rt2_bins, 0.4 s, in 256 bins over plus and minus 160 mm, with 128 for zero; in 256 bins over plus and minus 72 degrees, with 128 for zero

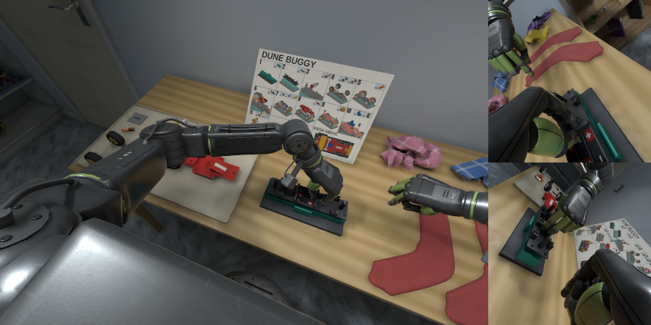R 459 -251 104, 22 22 -95, 20 94 27, 0, tips 21 45 80, 17 48 125, 6 43 75, -10 40 66, -22 39 60. L 416 -67 74, 1 -1 -100, 3 100 -1, 0, tips 15 -39 124, 23 -54 125, 7 -53 125, -10 -43 56, -22 -42 51. Base. Head 22 55. Camera 91 25 624, 53 22 -82, 38 -93 0

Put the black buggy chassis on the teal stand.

0 128 128 128 128 128 128 255 128 128 128 128 128 128 128 128 128 128 128 128 128 128 128 129 125 125 128 128 128 255 128 128 128 128 128 128 128 129 127 128 128 128 128 128 128 128 128 128 128 128
